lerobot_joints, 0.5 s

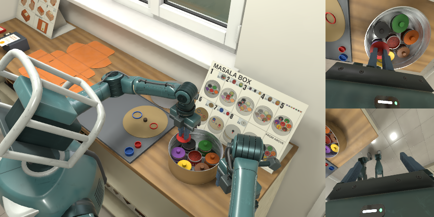R joints 115 49 -92 98 -71 105 -129, 442 -238 290, 0 0 -100, 0 -100 0, 110. L joints 80 30 -71 88 81 -103 77, 508 138 135, 0 0 -100, 37 -93 0, 15. Torso joints 396. Base. Camera 86 -553 1035, 31 65 -69, 90 -43 0
{"right_j1.pos": 115.4, "right_j2.pos": 49.2, "right_j3.pos": -91.5, "right_j4.pos": 98.2, "right_j5.pos": -70.6, "right_j6.pos": 104.9, "right_j7.pos": -128.6, "right_grip.pos": 100, "left_j1.pos": 79.8, "left_j2.pos": 30.1, "left_j3.pos": -71.2, "left_j4.pos": 87.8, "left_j5.pos": 80.6, "left_j6.pos": -103.0, "left_j7.pos": 76.9, "left_grip.pos": 13, "t1.pos": 395.9, "forward.pos": 0.0, "left.pos": 0.0, "turn_left.pos": 0.0}

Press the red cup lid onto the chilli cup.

{"right_j1.pos": 115.4, "right_j2.pos": 49.2, "right_j3.pos": -91.5, "right_j4.pos": 98.2, "right_j5.pos": -70.6, "right_j6.pos": 104.9, "right_j7.pos": -128.6, "right_grip.pos": 100, "left_j1.pos": 80.0, "left_j2.pos": 20.2, "left_j3.pos": -72.6, "left_j4.pos": 76.7, "left_j5.pos": 77.5, "left_j6.pos": -100.7, "left_j7.pos": 75.5, "left_grip.pos": 0, "t1.pos": 395.9, "forward.pos": 0.0, "left.pos": 0.0, "turn_left.pos": 0.0}
